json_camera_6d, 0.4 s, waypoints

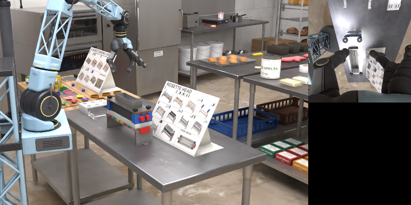R -177 -181 2384, 0 96 29, 89 -13 44, 59, tips 0 -42 176, 30 124 157, 0 40 178, -30 125 157. Base. Camera 841, 0 -96 -29
{"arm": {"position": [-0.177, -0.181, 2.384], "rotation": [-0.461, -0.256, 0.850, 0.887, -0.134, 0.441], "gripper": 0.059, "thumb": [0.000, -0.042, 0.176], "index": [0.030, 0.124, 0.157], "middle": [0.000, 0.040, 0.178], "ring": [-0.030, 0.125, 0.157]}, "base": [0.000, 0.000, 0.000]}

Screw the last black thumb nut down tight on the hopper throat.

{"done": true}
